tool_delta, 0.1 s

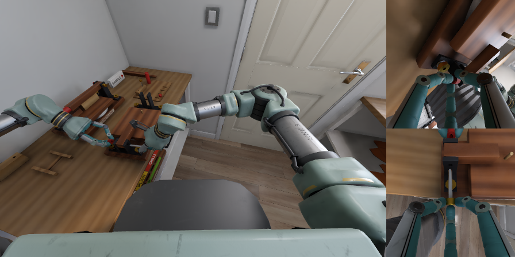R -187 466 285, -55 83 9, 54 28 79, 9, tips 0 -17 146, 15 9 146, -2 2 139. L -370 467 313, 68 72 -10, 41 -26 88, 9, tips 0 18 146, 3 -2 139, -15 -8 146. Base. Camera 551, 0 77 64, 100 0 0

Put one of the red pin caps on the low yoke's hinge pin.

R502499501502504502491t500511494i489486491m500500500 L500500500500500500491t500488495i499500500m512514491 B500500500
